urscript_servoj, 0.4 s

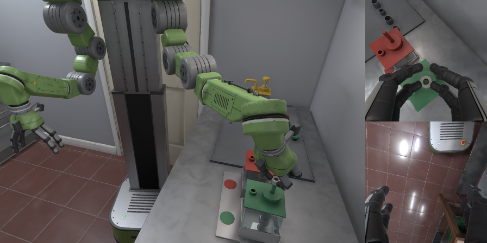R joints 13 -38 68 88 105 165 1, 373 -266 973, 0 0 -100, 0 100 0, 126, tips 18 -74 147, 18 74 147, -18 74 147, -18 -74 147. L joints 23 38 42 17 103 130 -41, 540 527 1028, -30 39 -87, 81 58 -2, 11, tips 19 13 147, 18 -14 147, -18 -15 147, -18 15 147. Torso joints 785. Base. Camera 974 294 1454, -85 -5 -52, -5 100 -1
servoj([0.2324, -0.6566, 1.1860, 1.5366, 1.8283, 2.8802, 0.0249]) # right
rq_move(0) # right
set_thumb([0.018, -0.074, 0.147]) # right
set_index([0.018, 0.074, 0.147]) # right
set_middle([-0.018, 0.074, 0.147]) # right
set_ring([-0.018, -0.074, 0.147]) # right
servoj([0.4066, 0.6546, 0.7417, 0.3041, 1.8017, 2.2702, -0.7106]) # left
rq_move(233) # left
set_thumb([0.019, 0.013, 0.147]) # left
set_index([0.018, -0.014, 0.147]) # left
set_middle([-0.018, -0.015, 0.147]) # left
set_ring([-0.018, 0.015, 0.147]) # left
set_torso([0.785])
set_base([0.000, 0.000, 0.0000])

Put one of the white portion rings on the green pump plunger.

servoj([0.2324, -0.6597, 1.1918, 1.5333, 1.8285, 2.8800, 0.0251]) # right
servoj([0.4073, 0.6534, 0.7315, 0.3131, 1.8071, 2.2633, -0.7057]) # left
set_middle([-0.018, 0.004, 0.139]) # left
set_ring([-0.018, -0.006, 0.138]) # left
set_base([0.000, 0.000, -0.0001])
